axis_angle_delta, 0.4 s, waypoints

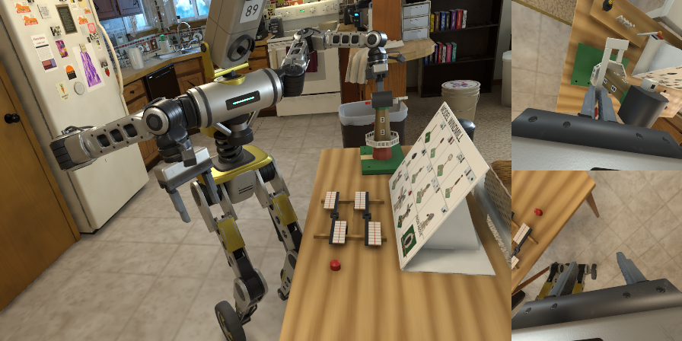R 423 -299 231, 15 9 -98, 21 -98 -5, 70. L 178 517 213, 24 -15 -96, 75 -60 28, 8. Base. Camera 1095 -478 624, -81 39 -43, 50 85 -16

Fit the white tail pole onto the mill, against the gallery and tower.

right position: 0.0 0.0 0.0
left position: 2.1 3.1 0.3; rotation: -0.16 -0.61 -0.77 28.8; gripper: 0.0
base: 0.0 0.0 0.0
